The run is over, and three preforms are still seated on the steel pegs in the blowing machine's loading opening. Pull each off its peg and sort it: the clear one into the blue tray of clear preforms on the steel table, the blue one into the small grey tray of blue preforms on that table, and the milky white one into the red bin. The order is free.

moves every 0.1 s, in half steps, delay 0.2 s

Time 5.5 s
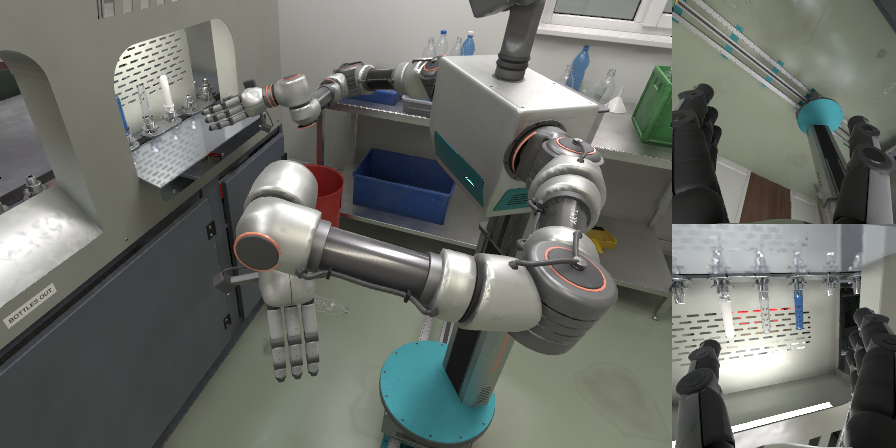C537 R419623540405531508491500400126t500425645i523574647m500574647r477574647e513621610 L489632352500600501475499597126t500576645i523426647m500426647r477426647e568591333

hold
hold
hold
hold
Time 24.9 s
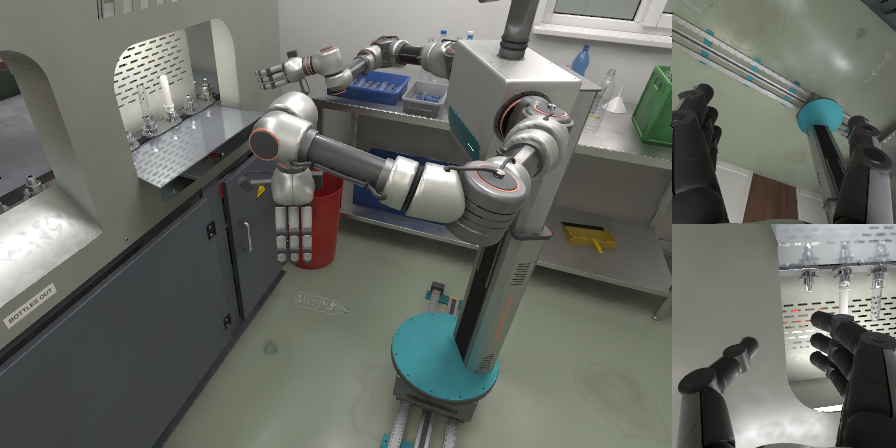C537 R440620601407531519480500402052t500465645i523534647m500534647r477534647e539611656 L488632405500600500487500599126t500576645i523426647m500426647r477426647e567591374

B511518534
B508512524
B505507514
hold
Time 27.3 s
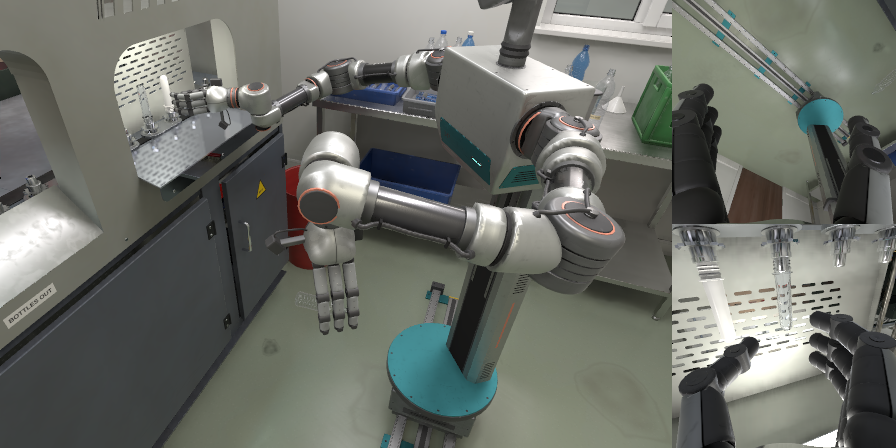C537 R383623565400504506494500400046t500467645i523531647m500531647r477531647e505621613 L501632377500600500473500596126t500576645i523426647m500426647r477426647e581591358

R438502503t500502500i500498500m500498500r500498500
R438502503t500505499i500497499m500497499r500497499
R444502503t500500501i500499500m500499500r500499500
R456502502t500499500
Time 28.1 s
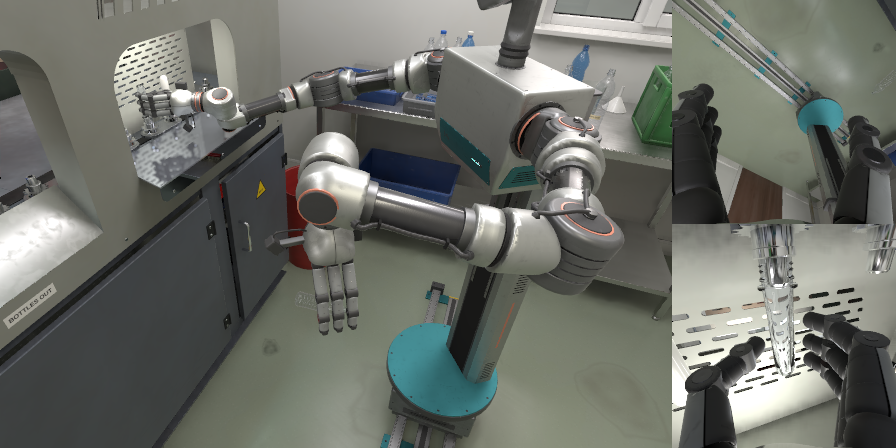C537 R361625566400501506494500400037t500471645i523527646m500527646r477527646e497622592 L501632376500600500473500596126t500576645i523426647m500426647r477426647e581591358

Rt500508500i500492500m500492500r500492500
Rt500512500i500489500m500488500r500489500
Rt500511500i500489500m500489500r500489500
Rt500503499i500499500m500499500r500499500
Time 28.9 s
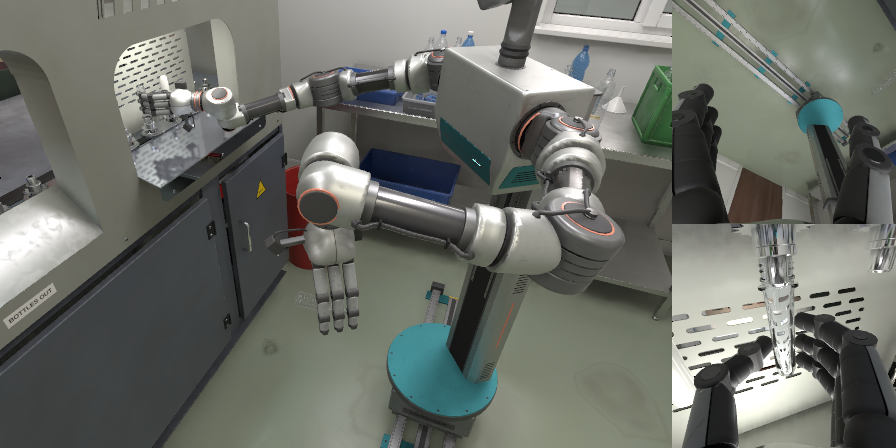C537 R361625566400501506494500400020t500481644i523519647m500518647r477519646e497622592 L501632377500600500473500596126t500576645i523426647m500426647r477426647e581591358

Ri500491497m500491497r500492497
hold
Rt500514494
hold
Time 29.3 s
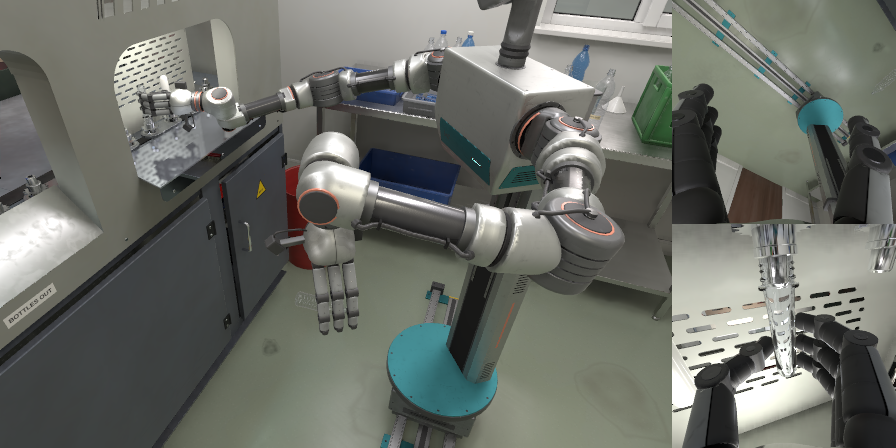C537 R361625566400501506494500400018t500482644i523518646m500518646r477518646e497622592 L501632377500600500473500596126t500576645i523426647m500426647r477426647e581591358

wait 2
R502498500
R502498498
R502500498
hold
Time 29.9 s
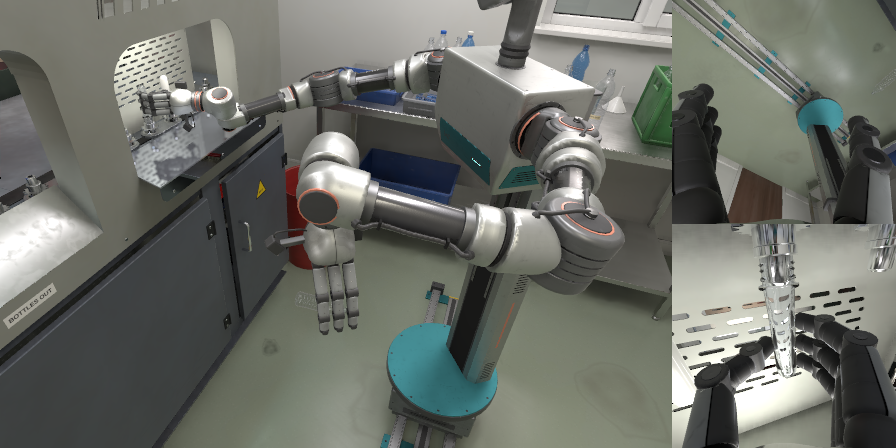C537 R361625566400501506494500400018t500482644i523518646m500518646r477518646e497622593 L501632377500600500473500596126t500576645i523426647m500426647r477426647e581591358

hold
R500486500
R500470500
R502462500
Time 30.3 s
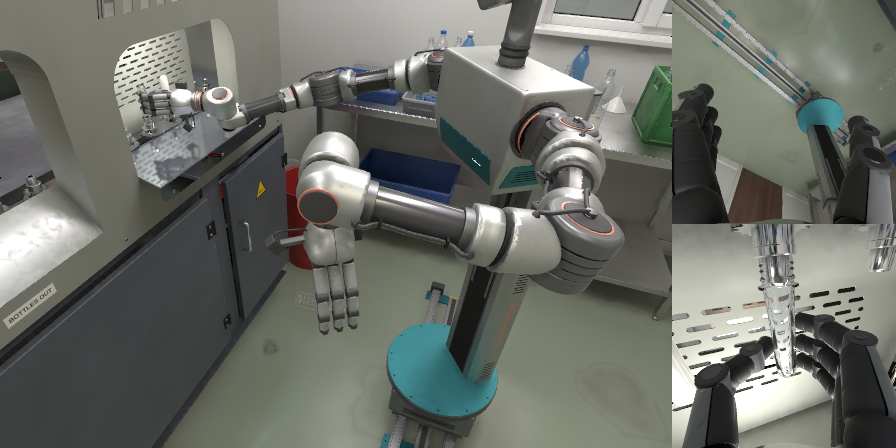C537 R361624566400500506494500400018t500482644i523518646m500518646r477518646e497621593 L501632377500600500473500596126t500576645i523426647m500426647r477426647e581591358

R502464500
R500464500
R500464500e497476508
R506466499498500498500
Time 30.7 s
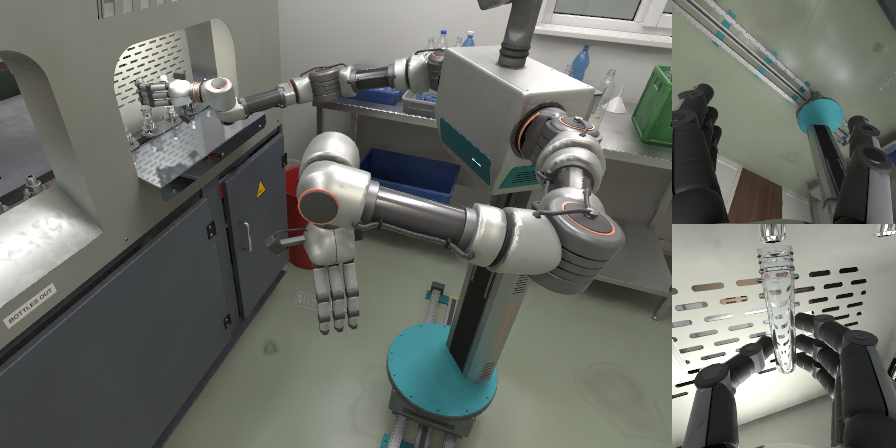C537 R361616566400501506494500400018t500482644i523518646m500518646r477518646e497618595 L502632377500600500473500596126t500576645i523426647m500426647r477426647e581591358

R520470500499500494500
R548482496499500484500
R576494495498500474500
R596502496497500466500
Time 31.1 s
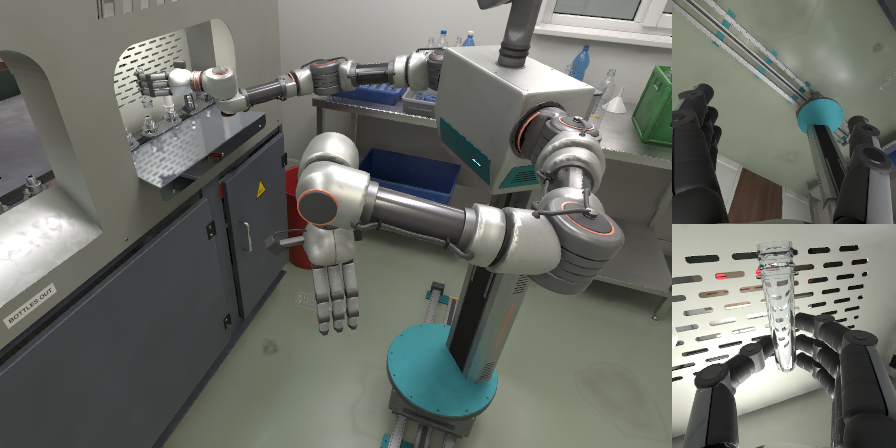C537 R366610566400506506494500400018t500482644i523518646m500518646r477518646e498613602 L501632376500600500473500596126t500576645i523426647m500426647r477426647e581591358

R604506495497500462500e531454574
R604508495498500460500
R600514497498500460500
R594518500496500460500
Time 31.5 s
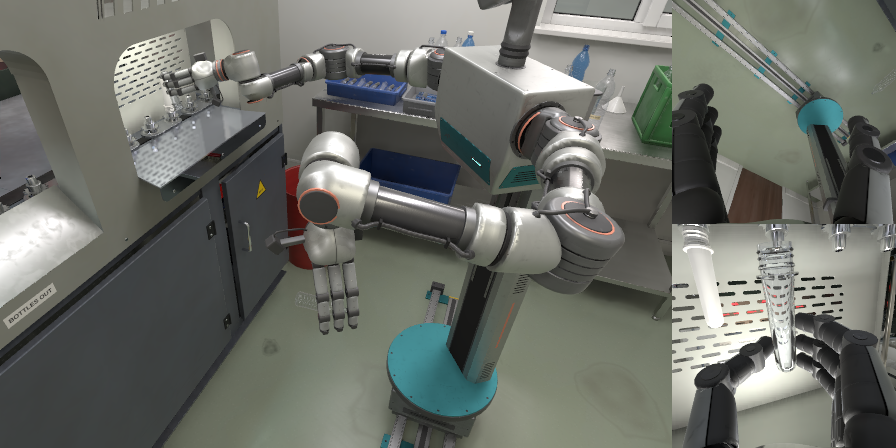C537 R388611565405532506494499400018t500482644i523518646m500518646r477518646e505604618 L502632377500600500473500596126t500576645i523426647m500426647r477426647e581591358

R587522506496500460500
R581526513498502460500
R580530515498502460500
R574534518496502460500e522482526
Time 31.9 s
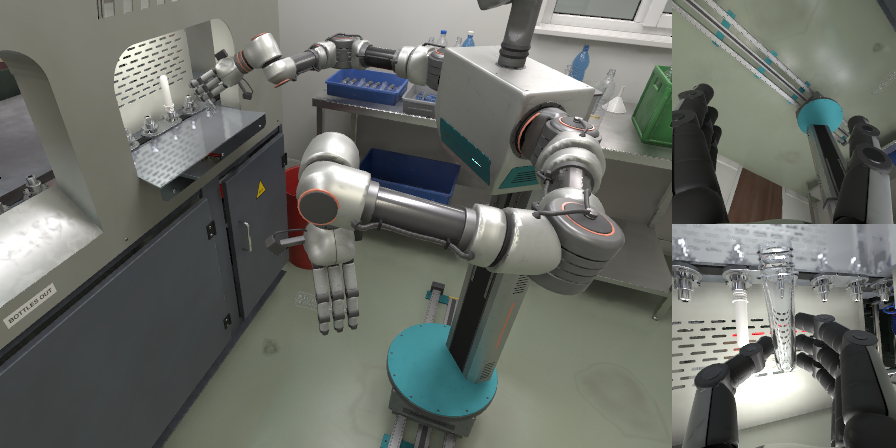C537 R408617566418558505494500400018t500482644i523518646m500518646r477518646e510600627 L501632377500600500473500596126t500576645i523426647m500426647r477426647e581591358

R570540522496502460500e520482524
R568540522497502462500
R568542524497502462500
R567544526496502460500
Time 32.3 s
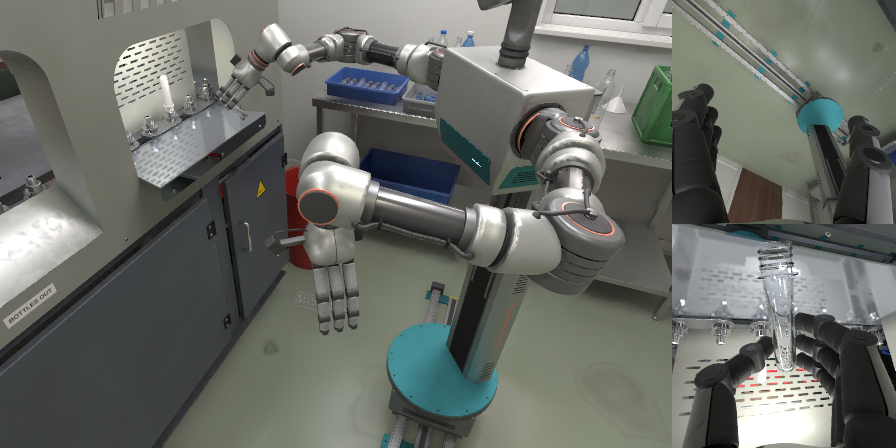C537 R425626570438578504493500400018t500482644i523518646m500518646r477518646e515597632 L501632377500600500473500596126t500576645i523426647m500426647r477426647e581591358

R566542524496502460500
R566542524496502460500
R562542523497502462500
R550534518497502470500
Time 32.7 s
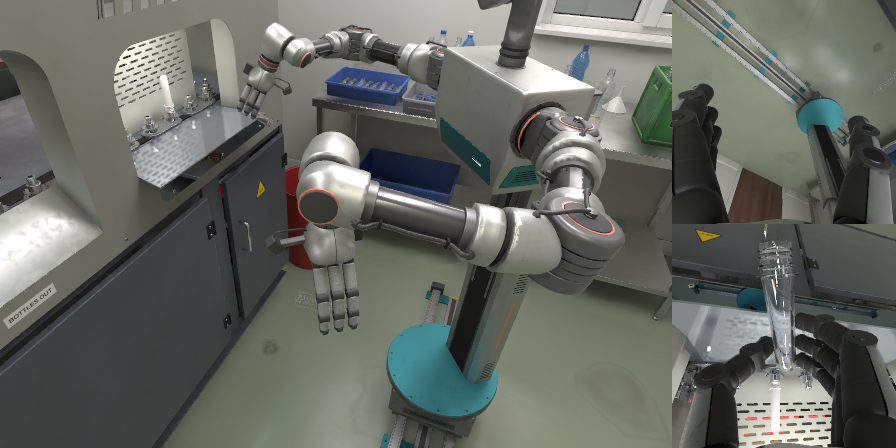C537 R440636575462593502493499400018t500482644i523518646m500518646r477518646e519597637 L501632377500600500473500596126t500576645i523426647m500426647r477426647e581591358

R535524513498502478500
R519512508499502486500
hold
hold
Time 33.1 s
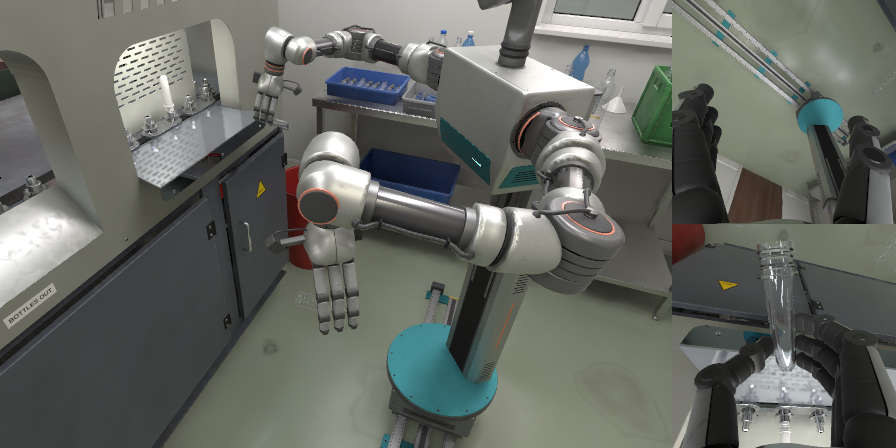C537 R449641578478598501492499400018t500482644i523518646m500518646r477518646e521597638 L501632377500600500473500596126t500576645i523426647m500426647r477426647e581591358

hold
R500500500t500513495m500490497r500493498
B497497497
B493491492
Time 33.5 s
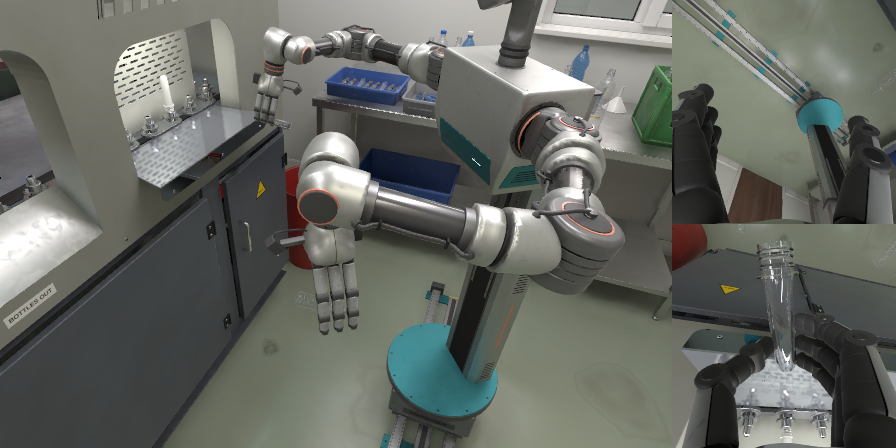C537 R449641578479598501491499400017t500482644i523518646m500518646r477518646e521597638 L501632377500600500473500596126t500576645i523426647m500426647r477426647e581591358

B488483485
B483476479
B479469474
B475463469
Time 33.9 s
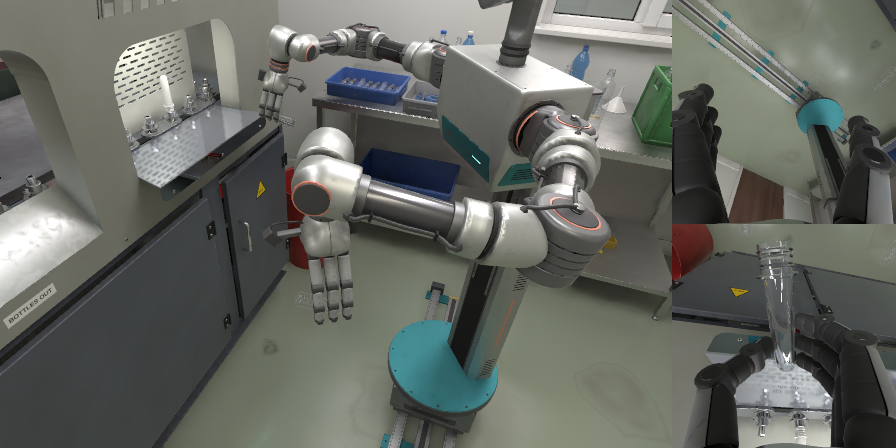C537 R455641592479598502487500401017t500482644i523518646m500517646r477518646e529597650 L499633388500600500477500597126t500576645i523426647m500426647r477426647e577591368

B472458464
B471452461
B470447458
B469443455
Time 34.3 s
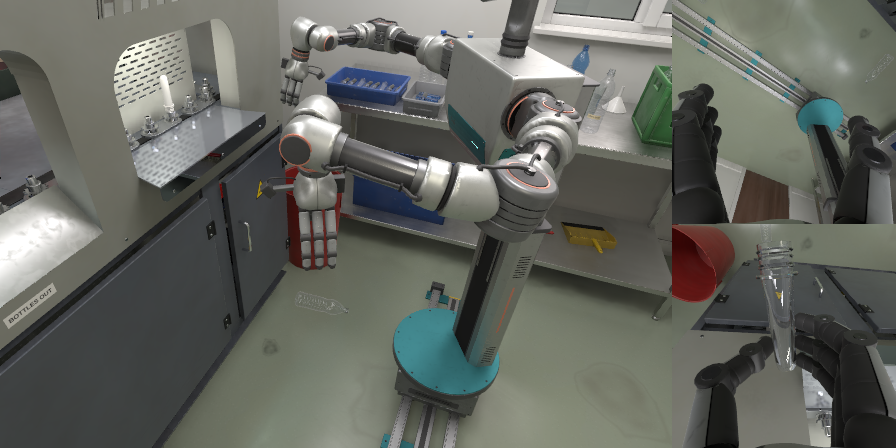C537 R471641630479598504477499403017t500482644i523518646m500517646r477518646e551597679 L494632422500600500488500599126t500576645i523426647m500426647r477426647e569591393

B470439453
B472437452
B474436452
B477436453
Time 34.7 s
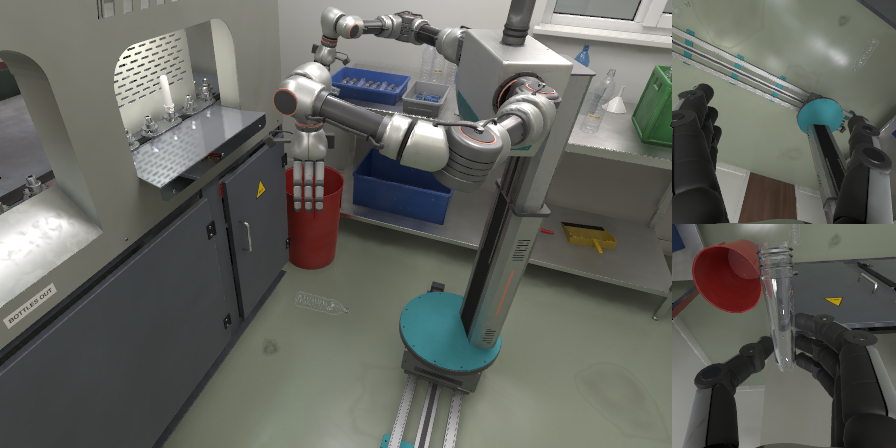C537 R497641679480598507463499407017t500482644i523518646m500517646r477518646e583597716 L489632471500600500502500600126t500576645i523426647m500426647r477426647e560591431

B480437454
B483439456
B486443459
B489448463
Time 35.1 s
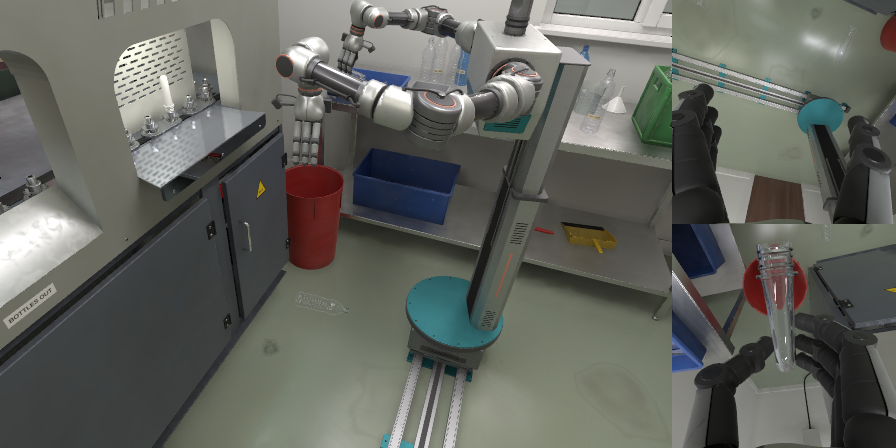C537 R524641726481598510451499413017t500482644i523518646m500517646r477518646e615597750 L488632520500600500516500599126t500576645i523426647m500426647r477426647e552591471

B492454467
R497498494 B494460472
B496468477
B498476482
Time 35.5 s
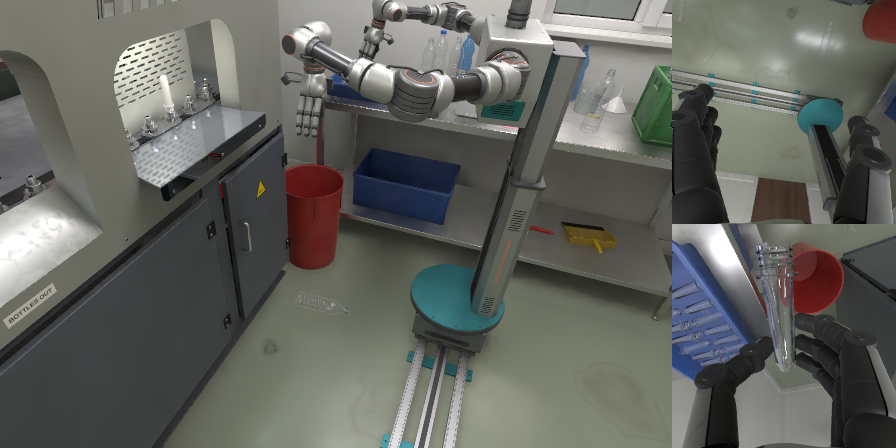C537 R547641758482598511442499419017t500482644i523518646m500517646r477518646e639597772 L489632558500600500526500597126t500576645i523426647m500426647r477426647e548591501

B499487488
B500497494
hold
hold
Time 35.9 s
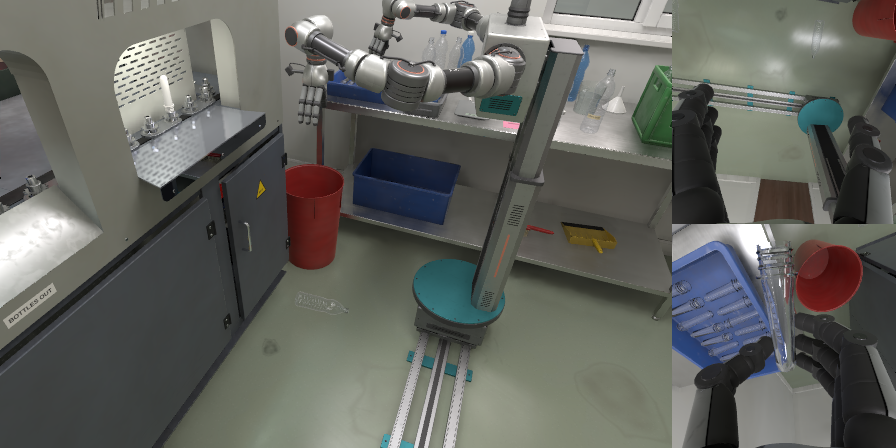C537 R555642769483598512439499421017t500482644i523518646m500517646r477518646e648597779 L489632571500600499530501595126t500576645i523426647m500426647r477426647e546591512

hold
hold
hold
hold
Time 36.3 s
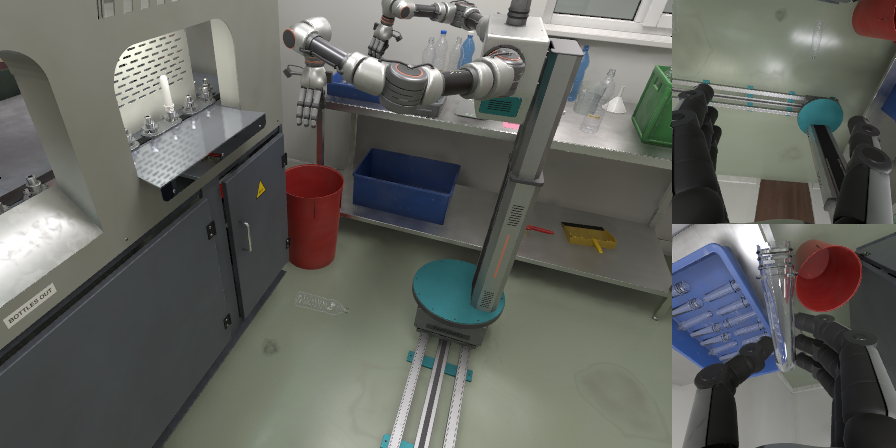C537 R554641767483598512439499421017t500482644i523518646m500517646r477518646e647597779 L489632569500600500530500595126t500576645i523426647m500426647r477426647e546591511

hold
hold
hold
R500514522498496498500
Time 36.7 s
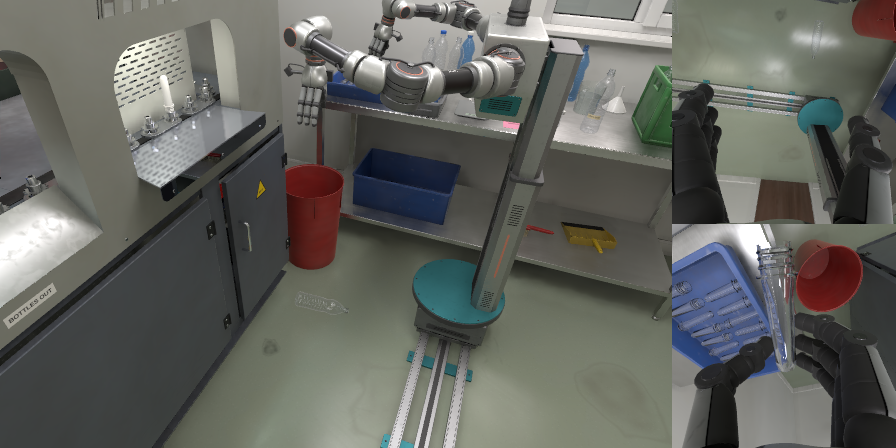C537 R554641768483598512439499421017t500482644i523518646m500517646r477518646e647597779 L489632570500600500530500595126t500576645i523426647m500426647r477426647e546591511

R500530546497492494500
R500546568495488490500
R499558584493484489500
R500564592493482489500
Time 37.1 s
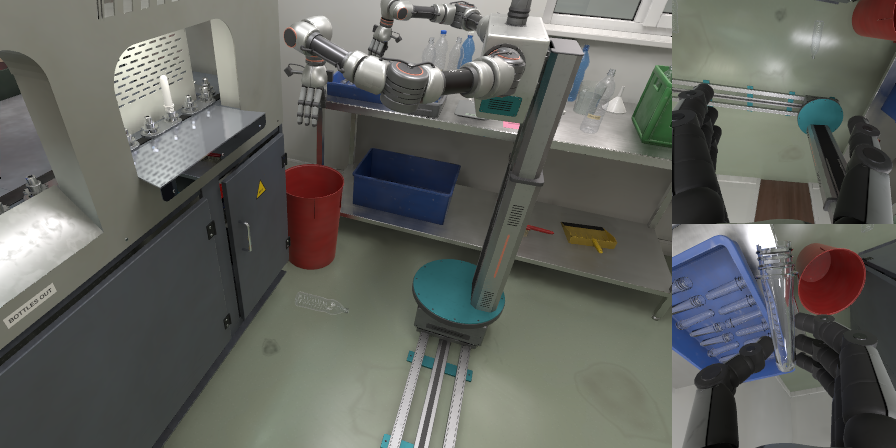C537 R554647776486599509443500418017t500482644i523518646m500517646r477518646e647599779 L489632570500600500530500595126t500576645i523426647m500426647r477426647e546591511

R500566594493480489500
R500564596495480488500
R500566594495482488500
R499570580497486488500e442514483
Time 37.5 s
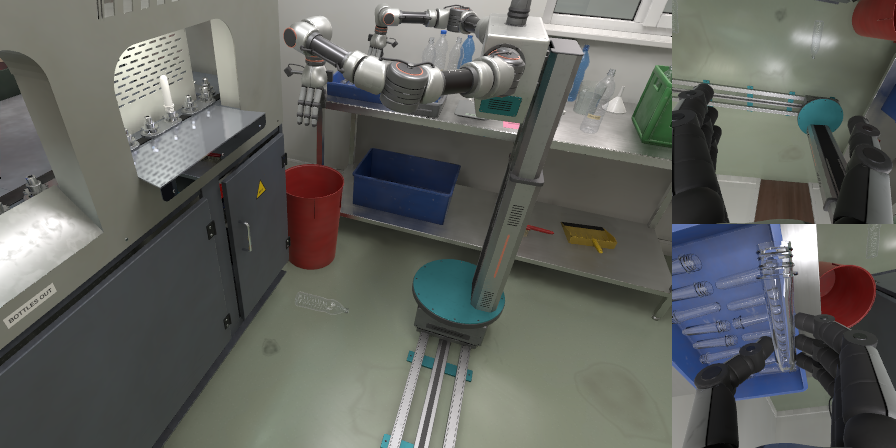C537 R555661797495600502456499410017t500482644i523518646m500517646r477518646e641603778 L489632570500600500530500595126t500576645i523426647m500426647r477426647e546591511

R497576562499488490500e446520479
R497578536
R499578514
R500566504502498500500
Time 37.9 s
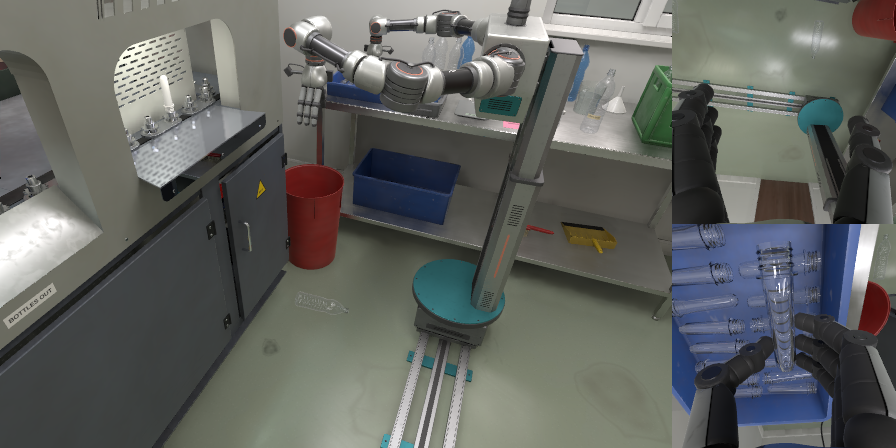C537 R554678810502600498464499407017t500482644i523518646m500517646r477518646e630608774 L489632570500600500530500595126t500576645i523426647m500426647r477426647e546591511

R500550500
R500540500
R500534498t500510497i500493498m500492497r500495499
R500520498t500503499i500498499m500497499r500498499
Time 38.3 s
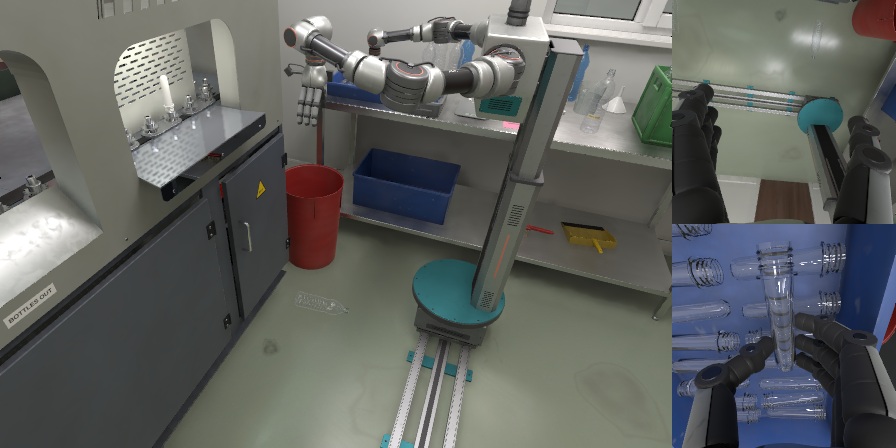C537 R555690811502600499464500407017t500482644i523518646m500517646r477518646e627613772 L489632570500600500530500595126t500576645i523426647m500426647r477426647e546591511

Rt500499500i500501500m500501500r500501500
Ri500502500m500502500
Rt500499500i500502500m500502500r500502500
Rt500498500i500503500m500502500r500503500
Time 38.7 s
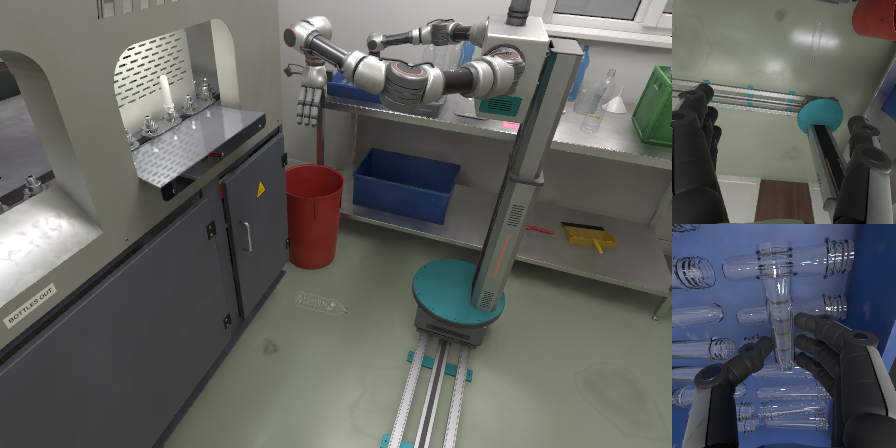C537 R554692811502600499464500407021t500480645i523519646m500519646r477519646e627615771 L489632570500600500530500595126t500576645i523426647m500426647r477426647e546591511

Rt500496500i500503500m500503500r500504500
Ri500503500m500503500r500503500
Rt500497500m500503500
Rt500498500i500502500r500501500
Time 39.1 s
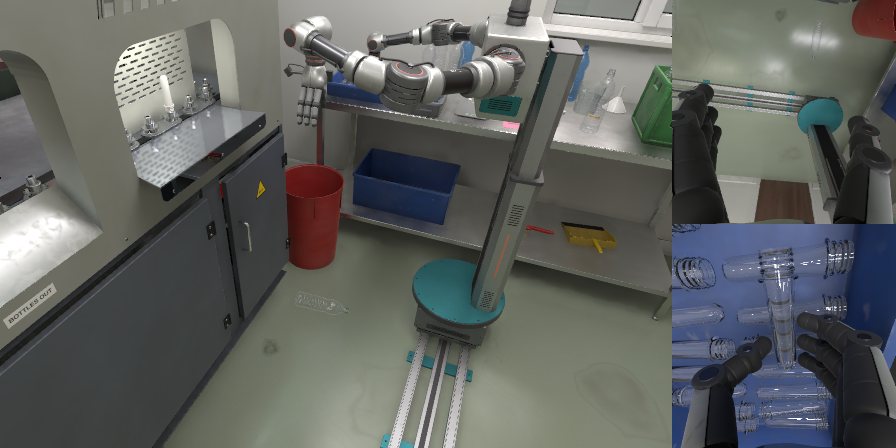C537 R554692811502600499464500407026t500477645i523522646m500522646r477522646e627615771 L489632570500600500530500595126t500576645i523426647m500426647r477426647e546591511

Rt500498500m500502500r500501500
Rr500501501
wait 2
R500474500t500496500i500504500m500504500r500504500
R500444500
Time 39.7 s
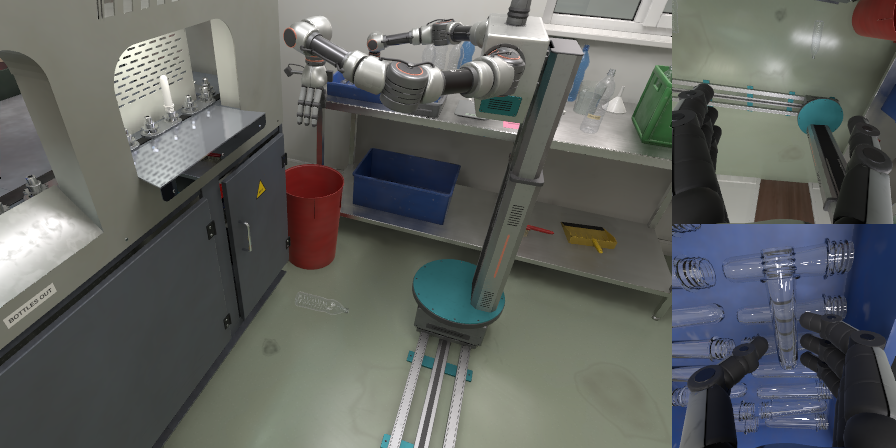C537 R554692811502600499464500407031t500475645i523524646m500524647r477524647e627615771 L489632570500600500530500595126t500576645i523426647m500426647r477426647e546591511

R500412498500502504500e524456518
R498394496503504508500t500497500i500502500m500502500r500502500
R495392488510510521500t500493500i500507500m500507500r500507500
R490400479515514535500t500493500r500507500
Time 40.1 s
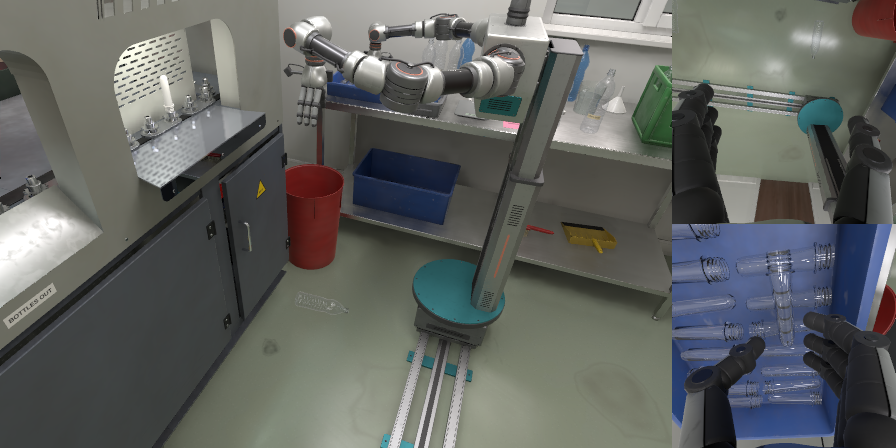C537 R554675811499600501463500407039t500471645i523528646m500528647r477527647e633607775 L489632570500600500530500595126t500576645i523426647m500426647r477426647e546591511

R490412475520518542500
R487424471522520546500
R485432469524518546500
R483432469526518546500
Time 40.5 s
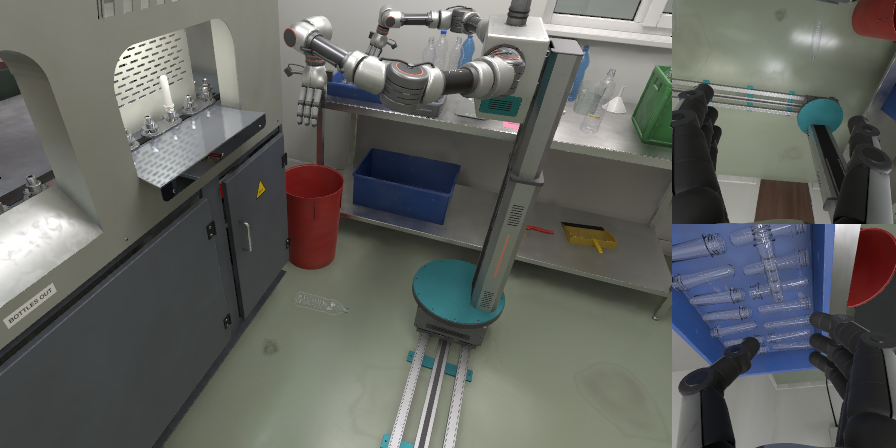C537 R551655806471594517451501413051t500465645i523534646m500534647r477534647e653602780 L489632570500600500530500595126t500576645i523426647m500426647r477426647e546591511

R483434471528518546500
R483436471530518544500
R483436471532518541500
R481436472534520541500
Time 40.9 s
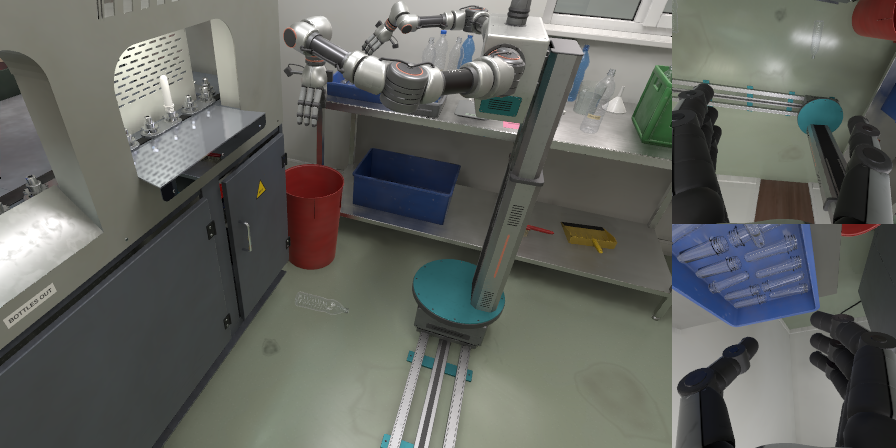C537 R547640800447574542439500421052t500465645i523534646m500534647r477534647e664602780 L489632570500600500530500595126t500576645i523426647m500426647r477426647e546591511

R481438472536520539500
R482440474535518535500
R484454479529514528500e470510499
R489470485520510518500
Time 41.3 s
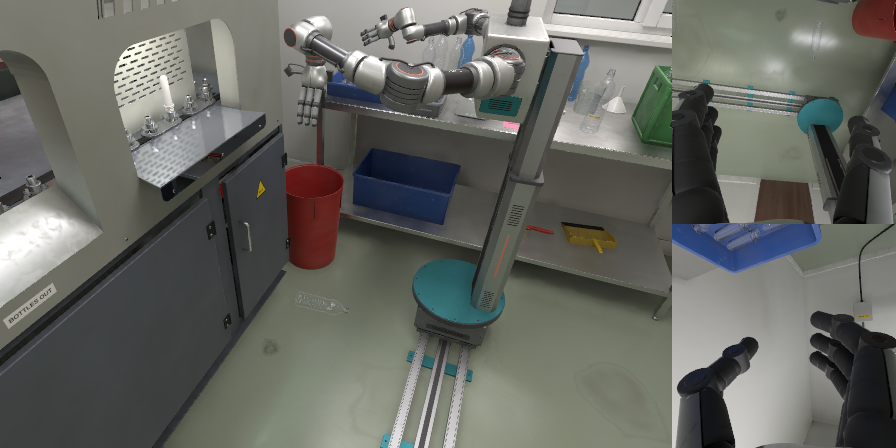C537 R544624794437543565428500430052t500465645i523534646m500534647r477534647e662605780 L489632570500600500530500595126t500576645i523426647m500426647r477426647e546591511

R493484495511506511500
R498496500504502504500
hold
hold
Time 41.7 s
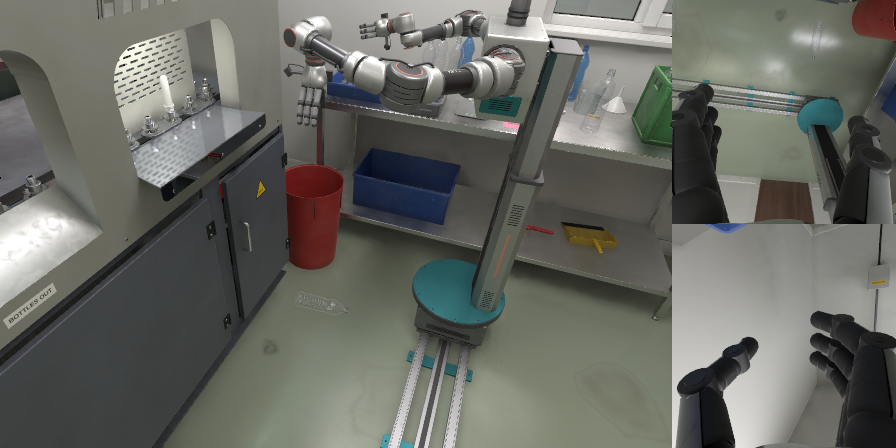C537 R542620792437531571425499434052t500465645i523534646m500534647r477534647e659606780 L489632570500600500530500595126t500576645i523426647m500426647r477426647e546591512

hold
hold
R500502500
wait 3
B500501502
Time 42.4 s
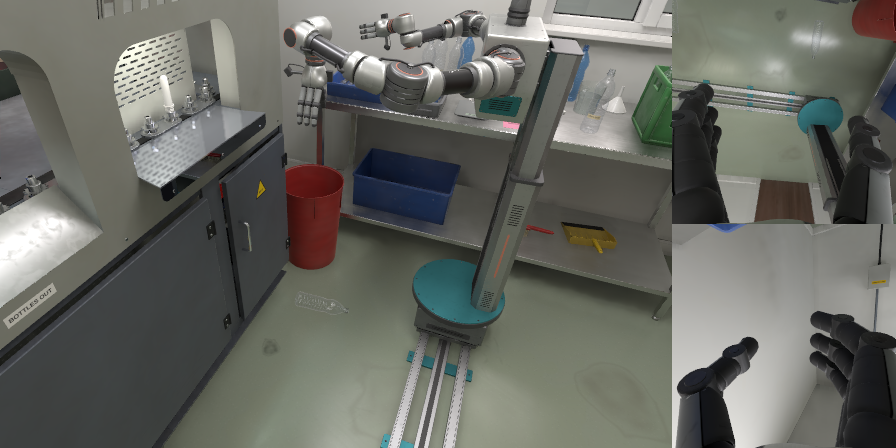C537 R542620792437531571425499434052t500465645i523534646m500534647r477534647e658606780 L489632570500600500530500595126t500576645i523426647m500426647r477426647e546591511

B500503510
B500507520
R498498496 B501511531
B502514541
B502517550
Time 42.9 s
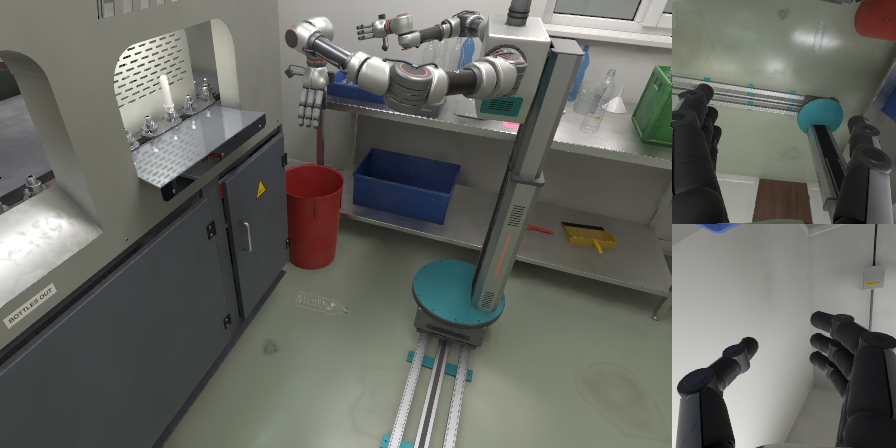C537 R535620786434531568428499431052t500465645i523534646m500534647r477534647e649606777 L491632562500600500526500597126t500576645i523426647m500426647r477426647e551591503

B503521558
B504524565
B506525571
B508526575
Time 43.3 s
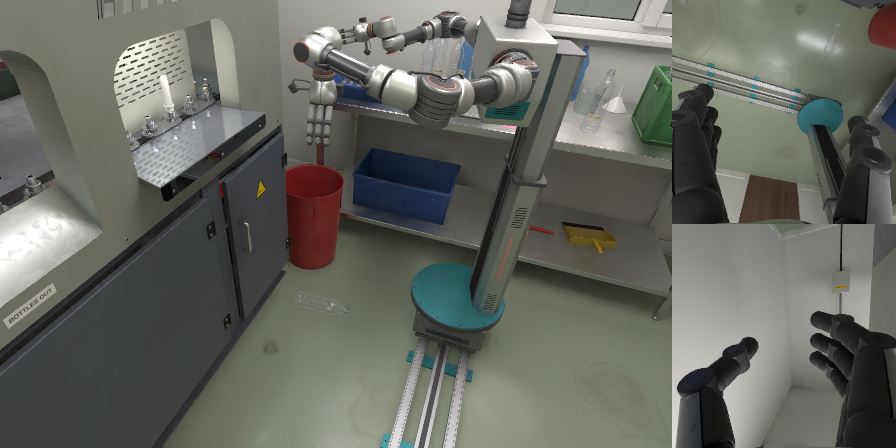C537 R506620756424531557440499420052t500465645i523534646m500534647r477534647e618606764 L499632527500600500510500599126t500576645i523426647m500426647r477426647e569591477

B509527578
B512527579
B514526578
B514525577
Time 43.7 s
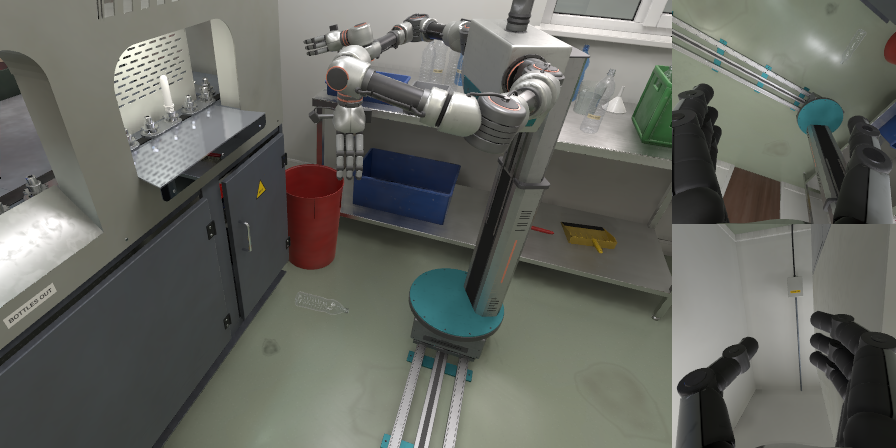C537 R472620705413531538460499408052t500465645i523534646m500534647r477534647e578606740 L518632481500600500487500599126t500576645i523426647m500426647r477426647e597591449

B515523574
B515520569
B515518563
B514515556
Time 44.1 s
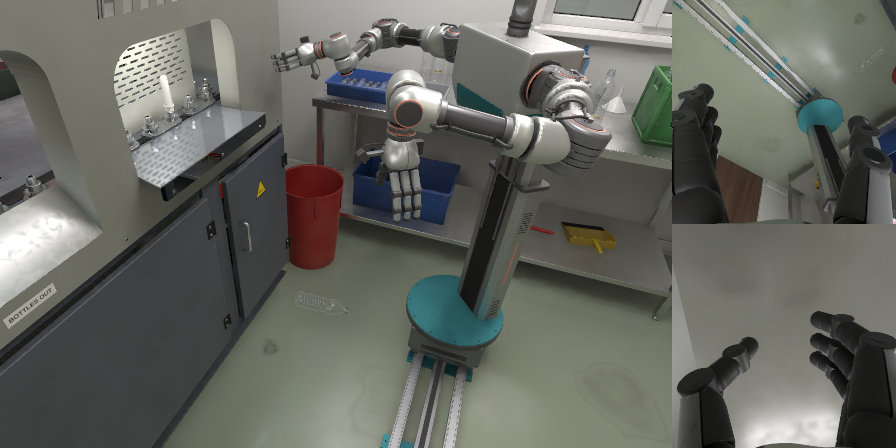C537 R448620649406531517482500402052t500465645i523534646m500534647r477534647e544606708 L544632442500600500465500593126t500576645i523426647m500426647r477426647e628591429

B512512548
B510508539
B507506529
B504504518
